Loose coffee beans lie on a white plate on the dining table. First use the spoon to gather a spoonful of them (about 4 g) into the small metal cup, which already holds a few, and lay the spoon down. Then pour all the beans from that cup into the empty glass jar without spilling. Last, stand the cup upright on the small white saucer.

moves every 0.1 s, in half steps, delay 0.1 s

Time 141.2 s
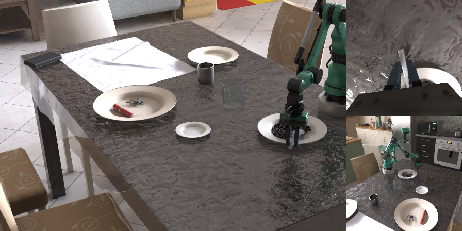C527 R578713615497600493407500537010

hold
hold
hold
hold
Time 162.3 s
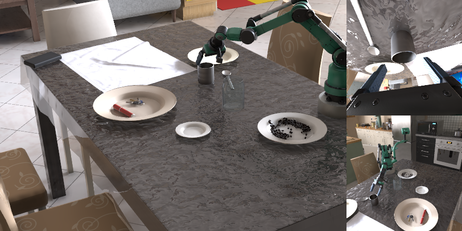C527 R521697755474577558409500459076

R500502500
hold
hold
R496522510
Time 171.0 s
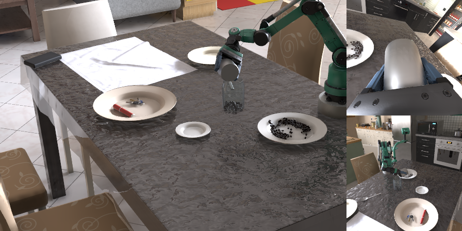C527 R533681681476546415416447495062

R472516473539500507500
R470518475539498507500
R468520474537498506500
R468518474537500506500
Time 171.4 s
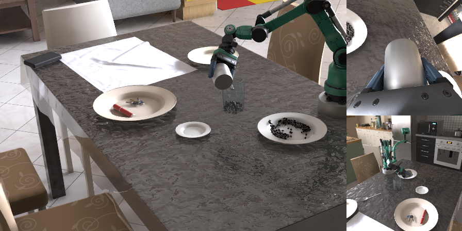C527 R527685675474567431418446479062

R468518472537500506500
R470520475537498506500
R468520474537498506500
R468518474539498507500
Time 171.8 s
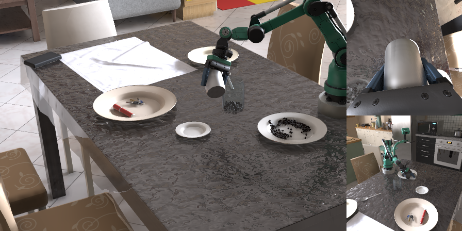C527 R520689670471582451421451464062

R470518475537498506500
R469518477537500506500
R469518479537500506500
R471516479539498507500
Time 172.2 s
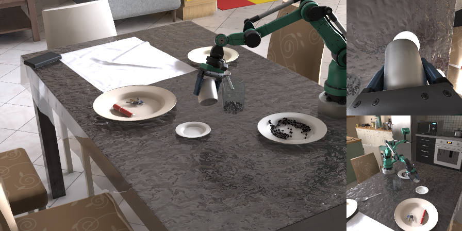C527 R514693664468591475423459450062

R473516479539498507500
R475516482537498508500
R476514484537498506500
R478512486539498507500
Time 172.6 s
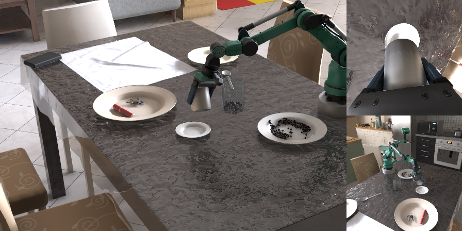C527 R508697660463593501426471440062

R482512489539498507500
R483512491539498507500
R487510494537500506500
R490508496537500506500
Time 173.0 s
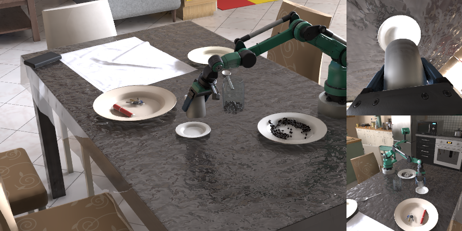C527 R503700657458586529428488432062

R494506499532498505500
R498504502524498504500
hold
R500500500504500501500
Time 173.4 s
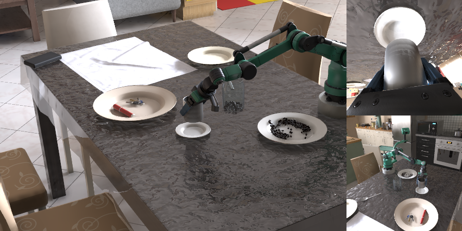C527 R502701657455578544428499430062

hold
hold
R498522498
R498542498
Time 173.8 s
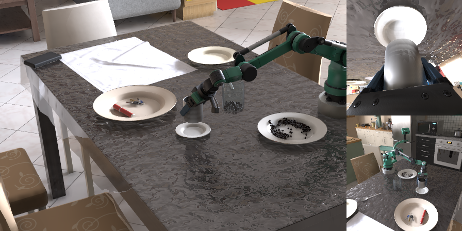C527 R502701657455577546428500430062

R498548498
R500540498
R500532500
R500520500
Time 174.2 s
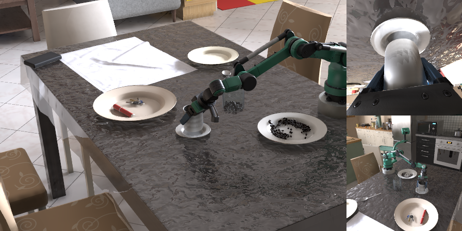C527 R502709657455577546428500430062

R500510500
hold
hold
R500500500500500500514
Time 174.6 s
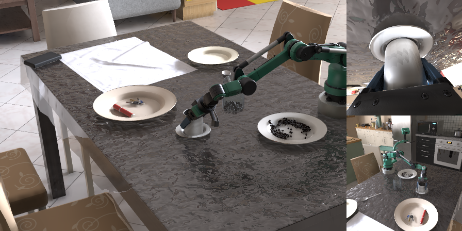C527 R502712657455577546429500430062

hold
hold
hold
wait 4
R505482495
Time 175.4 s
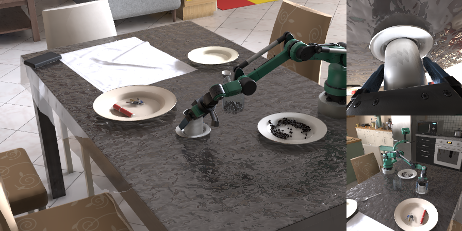C527 R502712657455577546429500430076

R512462488
R519444481
R522434477
R525426474
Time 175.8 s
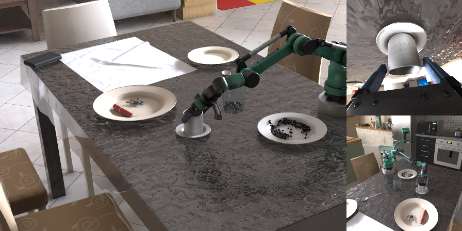C527 R505702653455577546429500430076

R525424474
R520436477
R514454486
R509474493
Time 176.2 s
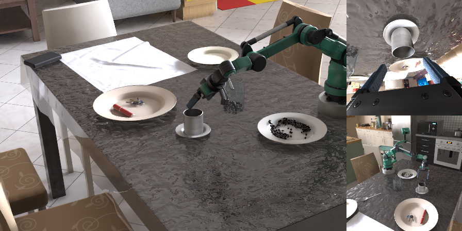C527 R509689649455577546429500430076

hold
hold
hold
hold
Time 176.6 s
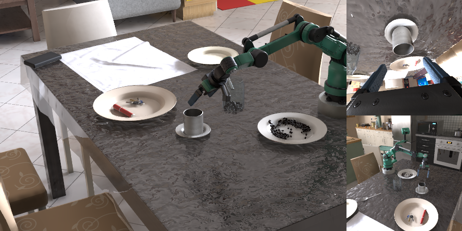C527 R510687649455577546429500430076

hold
hold
hold
hold
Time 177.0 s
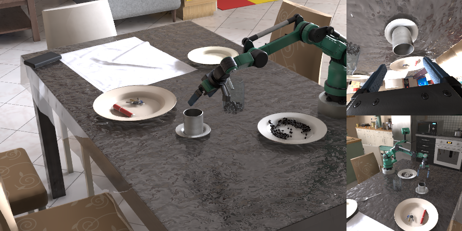C527 R510687649455577546429500430076

hold
hold
hold
hold
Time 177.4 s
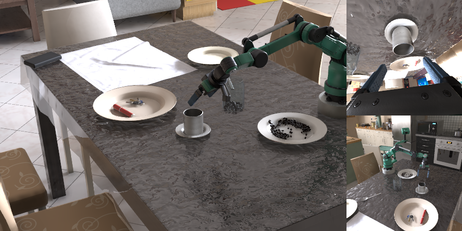C527 R510687649455577546429500430076

done
